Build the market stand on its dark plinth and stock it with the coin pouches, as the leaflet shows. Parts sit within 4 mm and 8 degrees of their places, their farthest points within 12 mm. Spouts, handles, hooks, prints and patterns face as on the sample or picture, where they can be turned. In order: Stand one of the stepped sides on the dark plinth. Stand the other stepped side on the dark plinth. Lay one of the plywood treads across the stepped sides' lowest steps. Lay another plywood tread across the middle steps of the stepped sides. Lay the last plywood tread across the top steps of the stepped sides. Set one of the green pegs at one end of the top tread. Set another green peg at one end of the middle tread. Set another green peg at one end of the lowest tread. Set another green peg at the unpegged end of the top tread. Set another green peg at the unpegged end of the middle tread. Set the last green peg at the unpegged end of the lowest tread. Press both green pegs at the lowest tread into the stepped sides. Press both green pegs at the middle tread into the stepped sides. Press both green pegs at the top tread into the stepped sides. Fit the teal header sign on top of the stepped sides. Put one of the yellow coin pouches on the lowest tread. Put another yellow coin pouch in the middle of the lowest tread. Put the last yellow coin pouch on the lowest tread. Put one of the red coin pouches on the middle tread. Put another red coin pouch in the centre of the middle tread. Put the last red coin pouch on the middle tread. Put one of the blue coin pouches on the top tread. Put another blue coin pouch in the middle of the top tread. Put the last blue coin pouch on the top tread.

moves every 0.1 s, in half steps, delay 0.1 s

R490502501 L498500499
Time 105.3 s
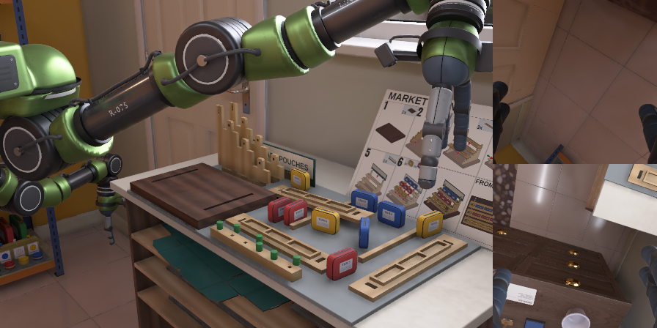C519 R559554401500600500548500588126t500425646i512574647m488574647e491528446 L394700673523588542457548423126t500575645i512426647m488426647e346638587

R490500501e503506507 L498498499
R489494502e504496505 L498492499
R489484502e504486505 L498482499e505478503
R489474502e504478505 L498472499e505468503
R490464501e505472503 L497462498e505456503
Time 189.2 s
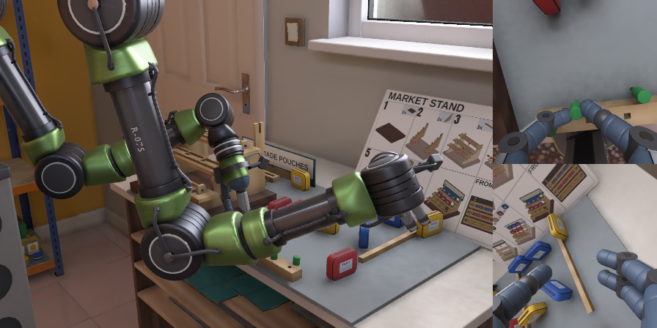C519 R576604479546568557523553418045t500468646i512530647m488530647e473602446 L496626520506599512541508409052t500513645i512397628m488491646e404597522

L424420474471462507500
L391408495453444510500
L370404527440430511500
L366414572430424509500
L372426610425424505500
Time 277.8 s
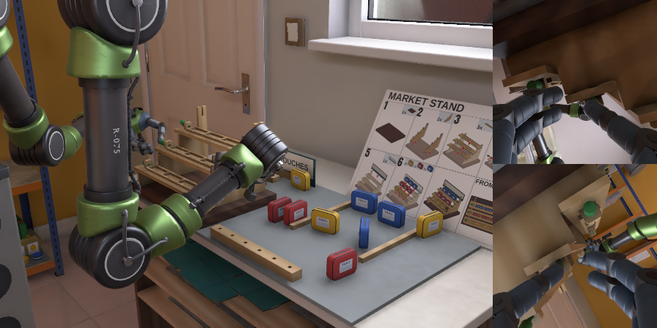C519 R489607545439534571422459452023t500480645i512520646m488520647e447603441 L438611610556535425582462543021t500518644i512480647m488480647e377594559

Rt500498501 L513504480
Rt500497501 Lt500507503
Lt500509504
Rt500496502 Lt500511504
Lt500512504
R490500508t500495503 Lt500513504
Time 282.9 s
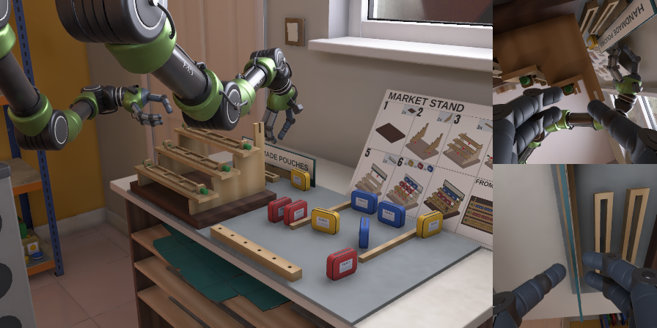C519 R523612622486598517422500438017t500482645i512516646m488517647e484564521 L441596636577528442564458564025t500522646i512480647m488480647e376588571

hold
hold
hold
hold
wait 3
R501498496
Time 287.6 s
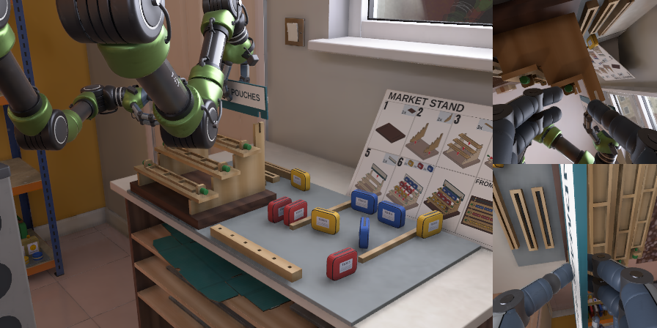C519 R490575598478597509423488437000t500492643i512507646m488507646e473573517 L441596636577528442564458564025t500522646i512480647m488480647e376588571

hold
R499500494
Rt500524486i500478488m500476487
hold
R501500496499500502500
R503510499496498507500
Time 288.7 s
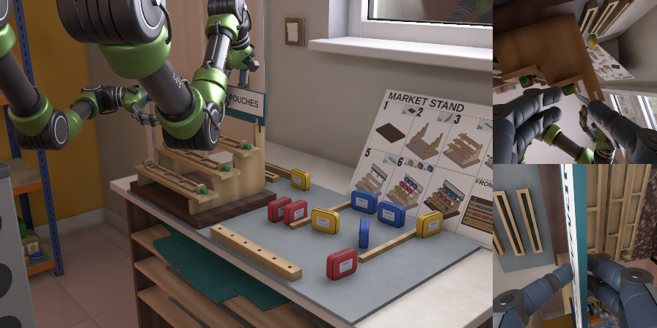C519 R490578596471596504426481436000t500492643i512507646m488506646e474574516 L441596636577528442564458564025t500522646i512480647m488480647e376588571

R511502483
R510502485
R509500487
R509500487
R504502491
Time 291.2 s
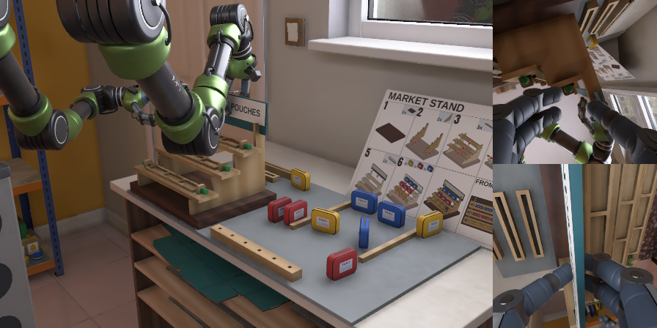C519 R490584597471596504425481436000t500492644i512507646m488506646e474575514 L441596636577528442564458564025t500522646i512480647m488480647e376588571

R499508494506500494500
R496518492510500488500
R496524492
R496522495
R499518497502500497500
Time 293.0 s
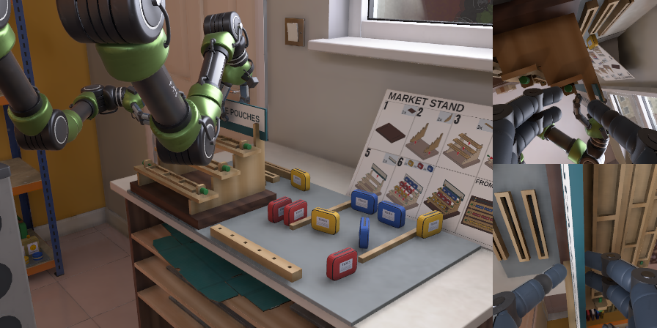C519 R490588597477597509425488435018t500482645i512516646m488517647e471579511 L441596636577528442564458564025t500522646i512480647m488480647e376588571

R499484497t500497500i500504500m500503500 L500512500502498504500
R499462497t500497500i500503500 L501534503506494509500
R497432498 L501554506508490513500
R495404497500498500500 L502564508509486515500
R509402497500502500500 L501554506508488513500
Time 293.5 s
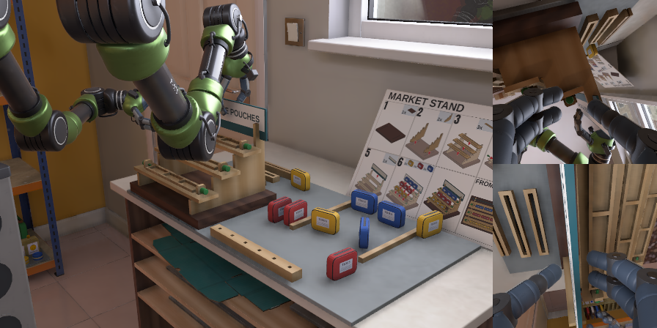C519 R490582597477597509425488435025t500478645i512521646m488520647e472578512 L441602637577533446564459565025t500522646i512480647m488480647e376589570

R537418498500508500500 L501534503
R578458498501516503500
R616498495501524503500
R637542492503530507500
R640578487506534509500
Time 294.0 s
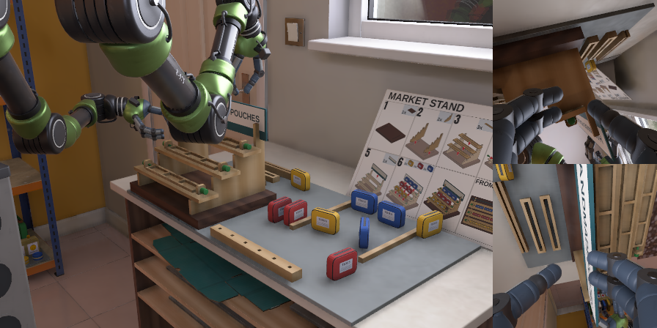C519 R501571597477597511420487442026t500478645i512521646m488521647e478570518 L441608638578538450562459567025t500522646i512480647m488480647e376590568

R630606485509534511500
R616626480511534512500
R603632479513534513500
R595630476513532513500
R582610477511528512500
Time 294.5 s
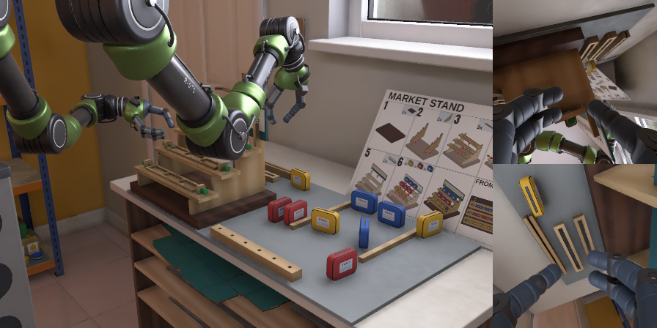C519 R527596595472593523409482462026t500478645i512521646m488521647e488577506 L441608638578538450562459567025t500522646i512480647m488480647e376590568

R569584479509520508500
R547554483507514504500
R527528489
hold
hold
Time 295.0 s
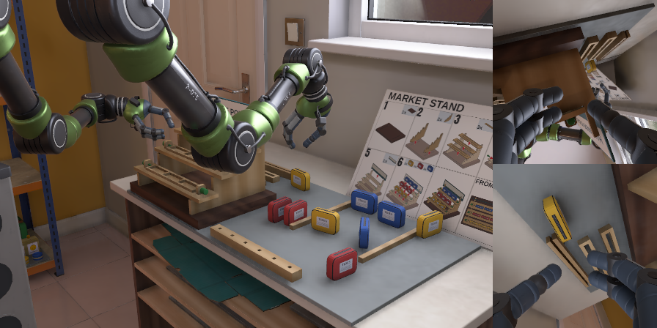C519 R536607592471591530407480470026t500478645i512521646m488521647e490580502 L441608638578538450562459567025t500522646i512480647m488480647e376590568

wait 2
R499496497
R499490497e502490504 L501490498e501490506
R499480497e502478504 L499480497e501480506
R499466497e502464504 L499464497e501464506
R499452497e502450504 L499450497e502452504
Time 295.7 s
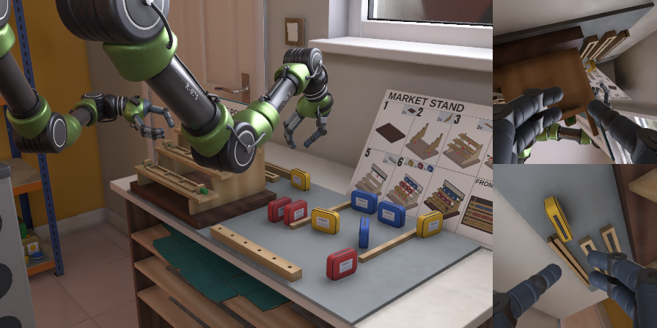C519 R536606592471591530406480471026t500478645i512521646m488521647e490579501 L441607639578538450562459567025t500522646i512480647m488480647e376589568

R499438497e504440505 L499438497e502444504
R499428497e506436506 L501428496e502440504
R499430497e504436505 L501430496e502440504
R499436497e504436505 L501436496e502440504
R499440497e502438504 L499440497e502438504
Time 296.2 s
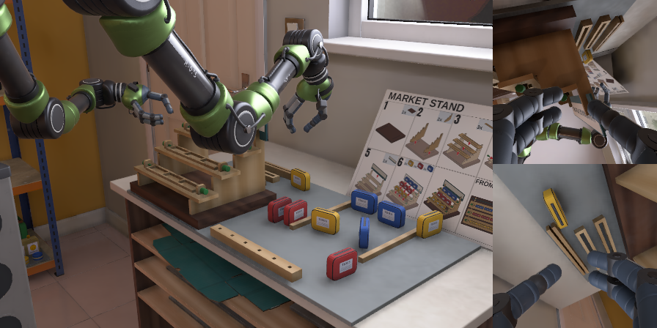C519 R536595592471591530406480471026t500478645i512521646m488521647e491569502 L441596638578538450562459567025t500522646i512480647m488480647e376579568

R501440496e502438504 L499440497e501438506
R501440496e502438504 L499440497e501438506
R501440496e502438504 L499438497e501438506
R499440497e502438504 L499440497e502438504
R499442497e502438504 L499440497e502438504
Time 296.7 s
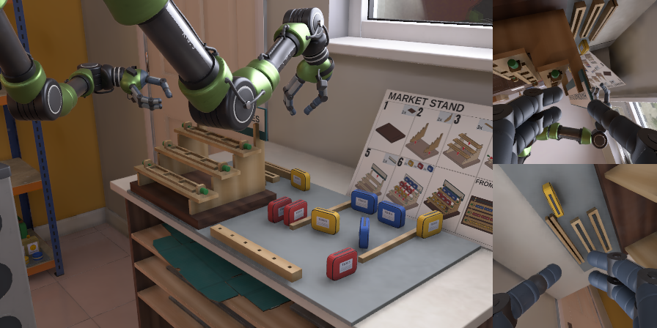C519 R536582592471591530406480471026t500478645i512521646m488521647e491555502 L441583638578538450562459567025t500522646i512480647m488480647e376565568

R499440497e502438504 L499440497e502438504
R499440497e502438504 L499438497e502438504
R499440497e502438504 L501438496e502438504
R499440497e502436504 L501438496e502438504
R501442496e503436502 L501442496e502438504
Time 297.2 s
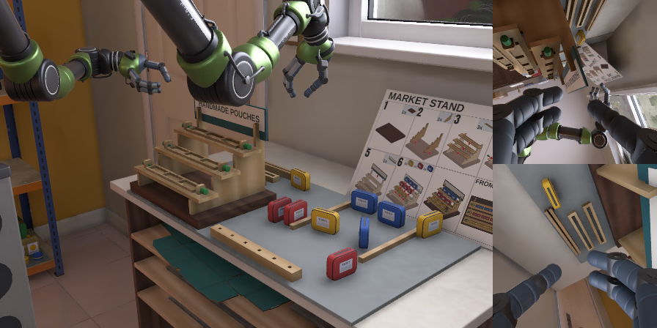C519 R536570592471591530406480471026t500478645i512521646m488521647e491543502 L441571639578538450562459567025t500522646i512480647m488480647e376554568

R501450496e502438501 L501450496e501436506
R501462496e502450501 L499462497e503448507
R499476497 L501476498
R499488497
hold
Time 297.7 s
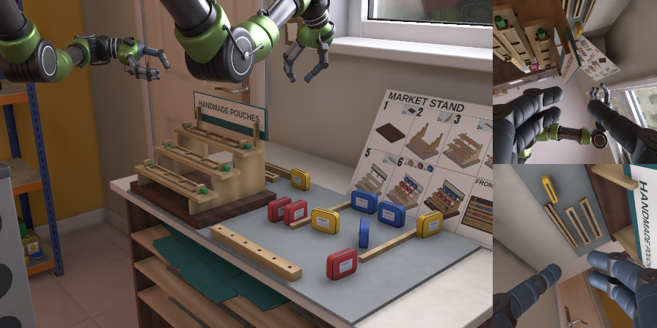C519 R536563592471591530406480471026t500478645i512521646m488521647e490536501 L441564638578538450562459567025t500522646i512480647m488480647e376545568

hold
hold
hold
hold
B498495507
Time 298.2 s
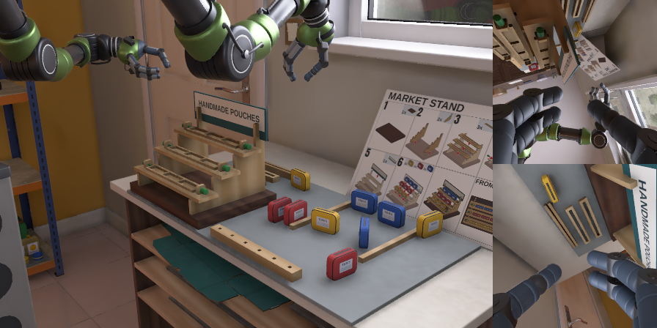C519 R536562592471591530406480471026t500478645i512521646m488521647e490535501 L441563639578538450562459567025t500522646i512480647m488480647e376545568

B495485521
B491472537
B488461550
B485453561
B484447569
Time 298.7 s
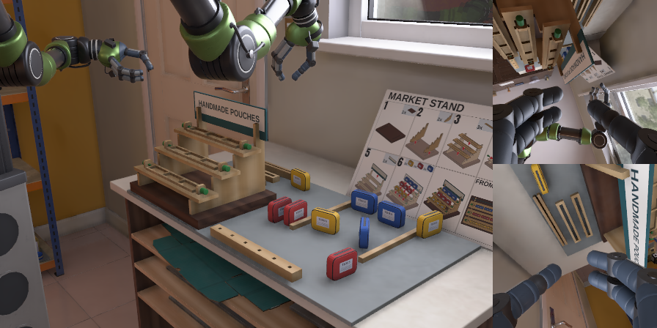C519 R526562597467591526412480458026t500478645i512521646m488521647e494536500 L425563630584538462552459575025t500522646i512480647m488480647e371545550

B483445572
B484446571
B485450566
B487456558
B489466547
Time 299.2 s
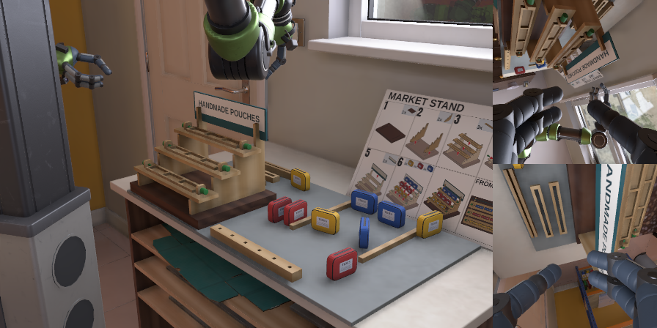C519 R509562601462591517425480437026t500478645i512521646m488521647e501535500 L403563607591538484532459586025t500522646i512480647m488480647e369545518

B493477532
B496488516
hold
hold
hold
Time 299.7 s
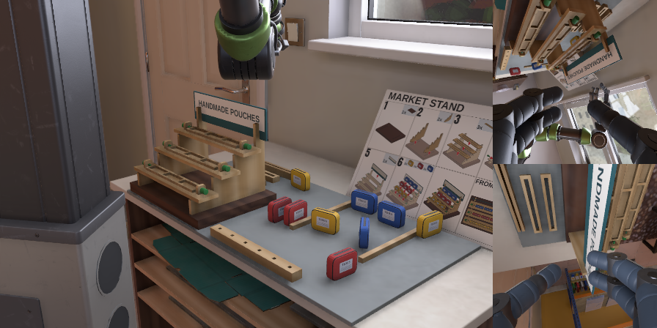C519 R504562602461591514429480433026t500478645i512521646m488521647e502535501 L398563602592538490527459587025t500522646i512480647m488480647e370545511

hold
L503496492
hold
hold
hold
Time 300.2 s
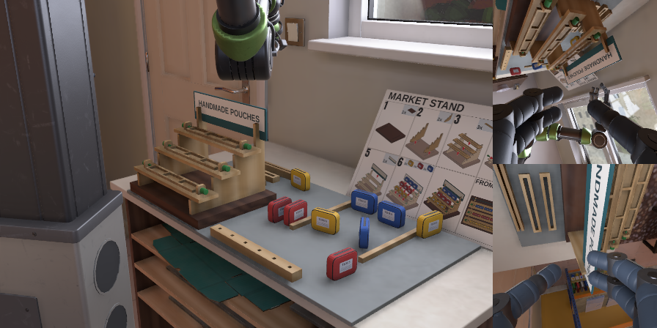C519 R504562602461591514429480433026t500478645i512521646m488521647e502535500 L398563602592538489527459587025t500522646i512480647m488480647e370545510

hold
hold
hold
hold
hold
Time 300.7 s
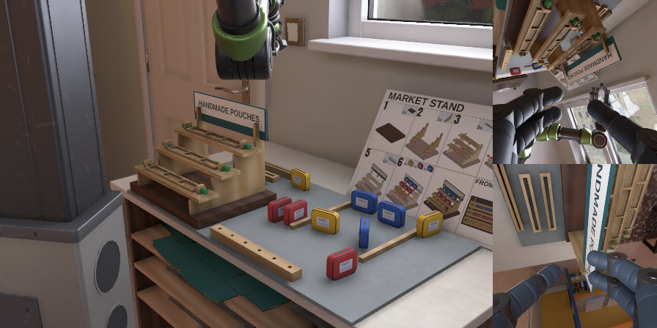C519 R504562602461591514429480433026t500478645i512521646m488521647e502535500 L397563602592538489527459587025t500522646i512480647m488480647e370545510

R515518491499502497500
R530542487500504493500
R553580478500508488500
R574608472501510484500
R588632465500512481500
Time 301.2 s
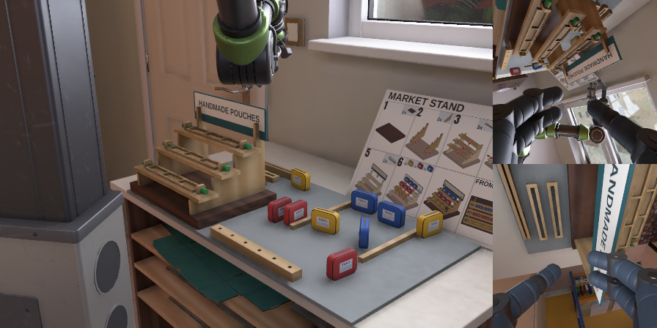C519 R510572600466593515426484435026t500478645i512521646m488521647e503539496 L398563602592538489527459587025t500522646i512480647m488480647e370545510

R596642463502512479500
R597648461500512478500
R597648458500512478500
R594648459499512480500
R587642459500512481500
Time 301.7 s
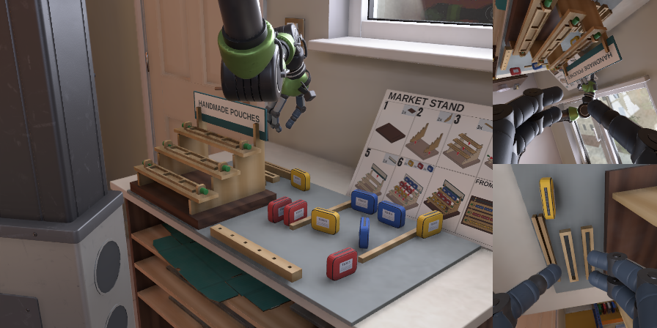C519 R529601593480597517419494441026t500478645i512521646m488521647e506544488 L398563602592538489527459587025t500522646i512480647m488480647e370545510

R566622469500510486500
R543598478500506488500
R522562488
hold
hold
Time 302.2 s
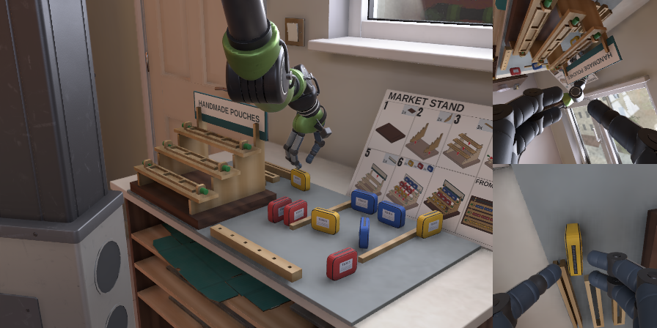C519 R538620589488598517417500445026t500478645i512521646m488521647e508543488 L398563602592538489527459587025t500522646i512480647m488480647e370545510

hold
hold
hold
R498516503
R494534508
R492550512
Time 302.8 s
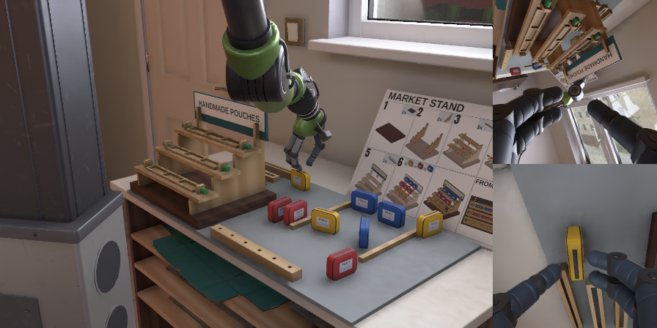C519 R538622590488598518417500445026t500478645i512521646m488521647e508542490 L398563602592538489527459587025t500522646i512480647m488480647e370545510

R492554509
R494540506
hold
hold
hold
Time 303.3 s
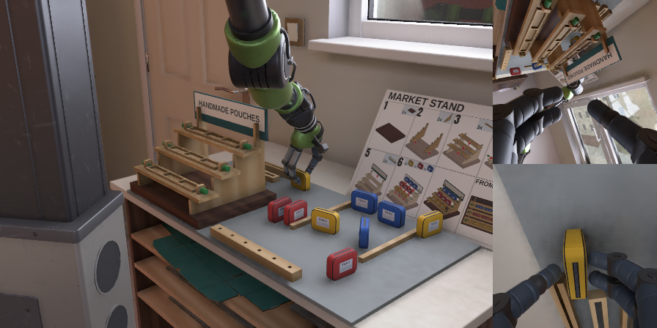C519 R537629592488598518417500445026t500478645i512521646m488521647e509538495 L398563602592538489527459587025t500522646i512480647m488480647e370545510

hold
hold
Rt500503500i500496500m500496500
R501500496t500504500m500495500
Ri500496500m500495500
Rt500504500i500495500m500495500
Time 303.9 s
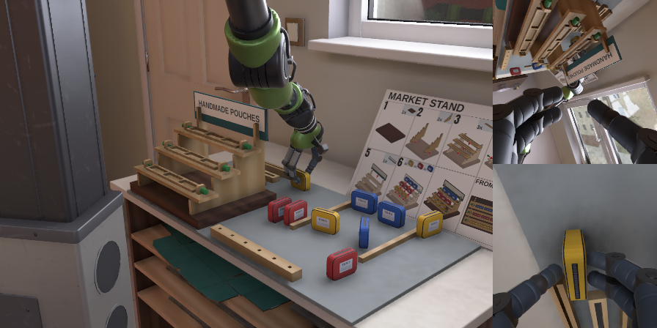C519 R537629592488598518417500445021t500480645i512519646m488518647e509538496 L398563602592538489527459587025t500522646i512480647m488480647e370545510

Rt500504500
Rt500501500i500499500m500499500
Rt500504499i500497499m500496499
R501494498t500504499i500497499m500496499
R501474498
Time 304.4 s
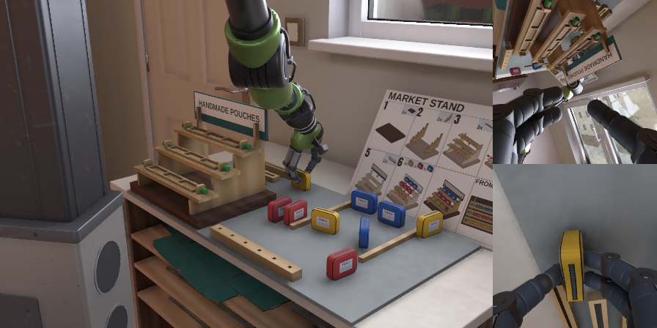C519 R537630591488598518417500445013t500484645i512515646m488514647e509538495 L398563602592538489527459587025t500522646i512480647m488480647e370545510

R500446500m500497499
R489406502t500503499i500498499m500497499
R476372503498498499500i500498499
R458344506
R443332506496498499500i500498500
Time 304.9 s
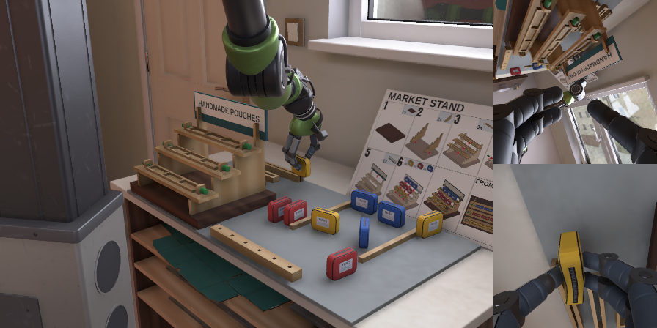C519 R536618592489598518416500445008t500487644i512513646m488511646e507542491 L398563602592538489527459587025t500522646i512480647m488480647e370545510

R429330506496498499500
R420332505
R407338503497498498500
R395346500499498497500
R376360495
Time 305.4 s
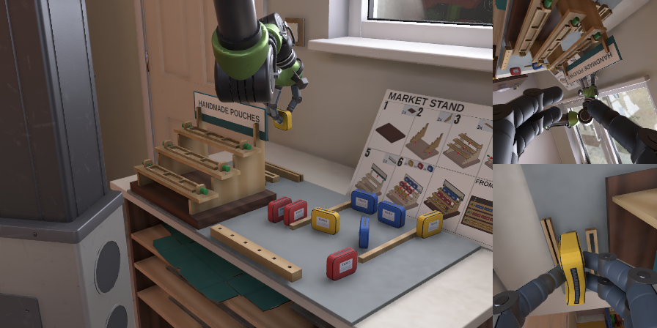C519 R521583594490598516417500444007t500487644i512512646m488511646e500543491 L398563602592538489527459587025t500522646i512480647m488480647e370545510

R358380490502498497500
R339418483506498499500t500501500
R326460477508498498500
R326508469509496501500
R331548465511496502500
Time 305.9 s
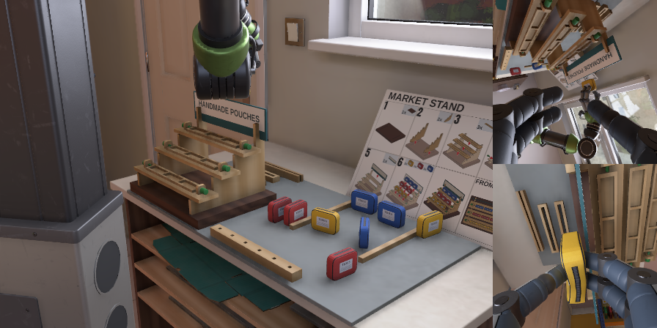C519 R495565593492598518418504443007t500487645i512512646m488511646e490542492 L398563602592538489527459587025t500522646i512480647m488480647e370545510

R344582464511496505500t500501500m500499500
R356604465513494506500
R367622465513494506500i500499500
R376632466512494508500t500500501i500500501
R387638468510494507500
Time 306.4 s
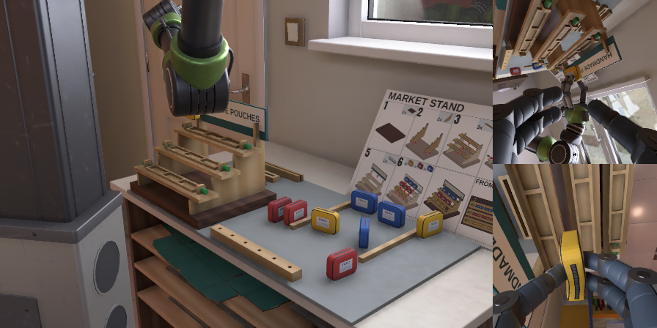C519 R461582586489596526420507441008t500486645i512512646m488511646e479548480 L398563602592538489527459587025t500522646i512480647m488480647e370545510

R399636472509494508500
R426618475t500501499m500499500
R451590480506496506500i500498499
R476554486
Rt500501500
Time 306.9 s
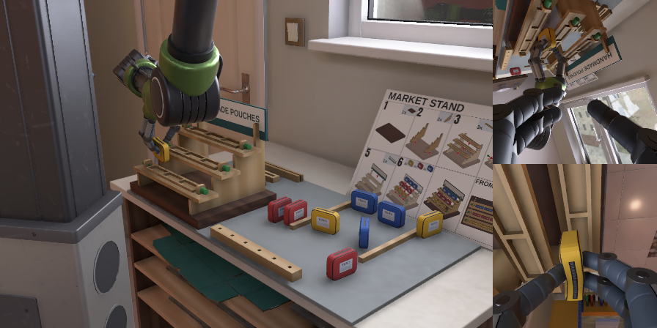C519 R445605582485594530421507439008t500486645i512513647m488511646e476549476 L397563602592538489527459587025t500522646i512480647m488480647e370545510

R498508496502500501500i500499500
hold
hold
hold
R504500501494498506500
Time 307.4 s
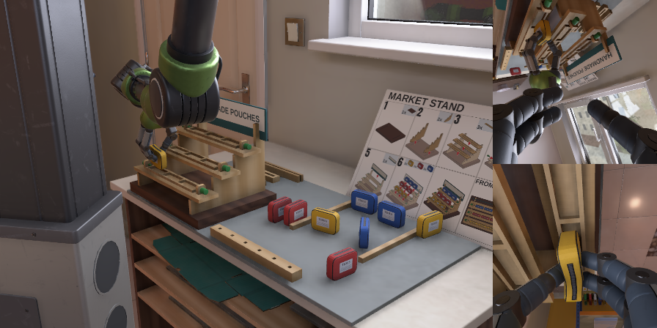C519 R443608582484594531421507439008t500486646i512512647m488511646e476549476 L398563602592538489527459587025t500522646i512480647m488480647e370545510

R507504500491498511500
R507512500491498511500
R504518501491498506500
R499518504486498493500
R494514508478500483500
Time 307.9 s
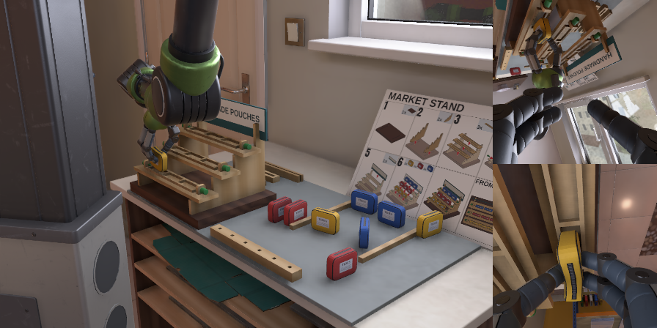C519 R444610582479594526422500437008t500486646i512512647m488511646e476548479 L398563602592538489527459587025t500522646i512480647m488480647e370545510

R496508507478500483500
hold
hold
R502498497
hold
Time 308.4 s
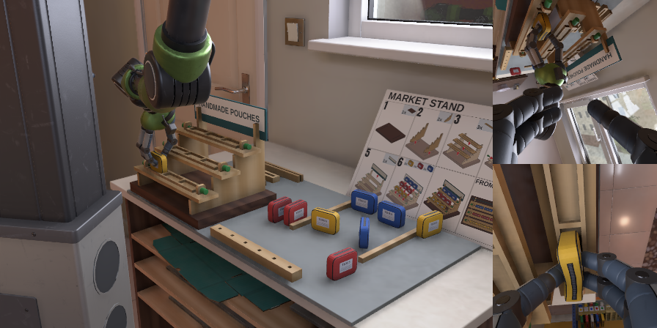C519 R443612583487598515422499437008t500486646i512512647m488511646e473543486 L397563602592538489527459587025t500522646i512480647m488480647e370545510

hold
Rm500499500
Rt500499500i500501500m500501500
Rt500496500i500504500m500505500
Rt500495500i500506500m500507500
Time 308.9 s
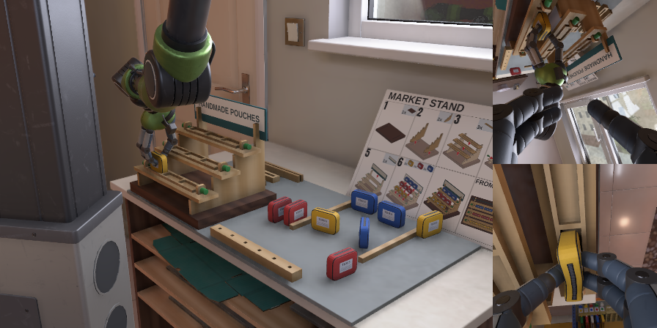C519 R443612583487598515422499437008t500486646i512512647m488511647e472543486 L398563602592538489527459587025t500522646i512480647m488480647e370545510

Rt500495500
Rt500497500m500504500
hold
hold
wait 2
R499476497t500498500i500503500m500503500
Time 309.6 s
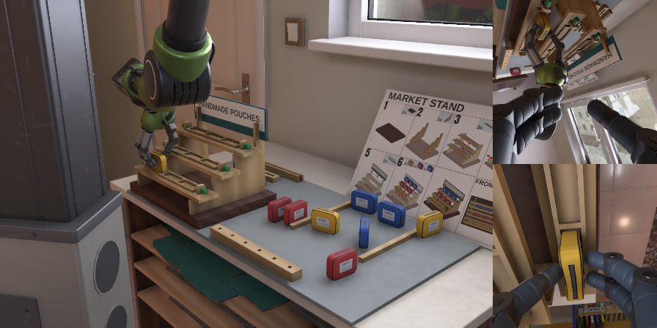C519 R443612583487598515422499437020t500480646i512518647m488518646e472543486 L398563602592538489527459587025t500522646i512480647m488480647e370545510

R503452495
R519434489498498499500t500498500
R545430475495496497500
R583432454492494494500
R615436434487492494500
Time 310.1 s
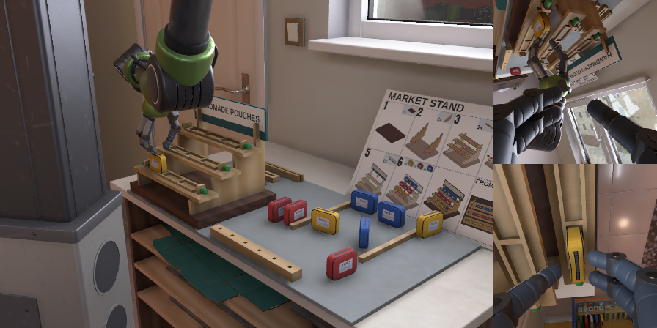C519 R448601581488598513423499436025t500478646i512521647m488521647e476546482 L397563602592538489527459587025t500522646i512480647m488480647e370545510

R638446418486490493500
R650456410484488492500
R654468405487488491500
R656478404488488490500
R656490404488490490500
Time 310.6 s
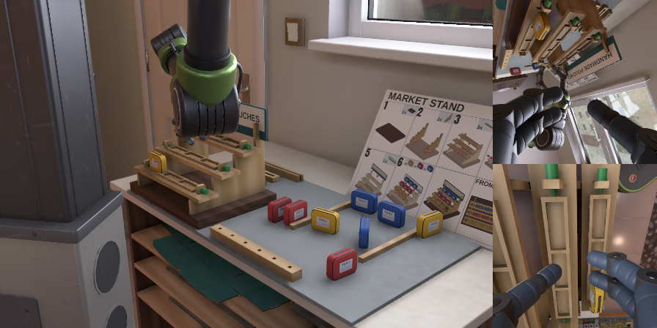C519 R477593564492600503428497431025t500478646i512521647m488521647e487554467 L398563602592538489527459587025t500522646i512480647m488480647e370545510

R655502406489490488500
R657514407489490488500
R656524409490490486500
R655536413491490485500
R654548415489492483500
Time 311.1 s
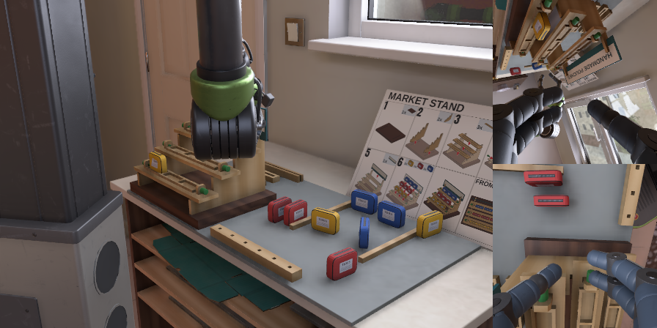C519 R507596546500600496433497426026t500478646i512521647m488521647e494558451 L398563602592538489527459587025t500522646i512480647m488480647e370545510

R651562420489492483500
R646574424490492482500
R636586429490492482500
R621592436492494483500
R591586450493496486500
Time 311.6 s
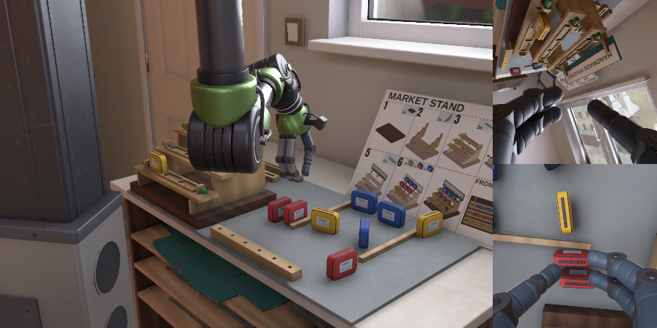C519 R535610532511599489436499423026t500478646i512521647m488521647e495559440 L398563602592538489527459587025t500522646i512480647m488480647e370545510

R556570465495496489500
R528544480
hold
R503508495
hold
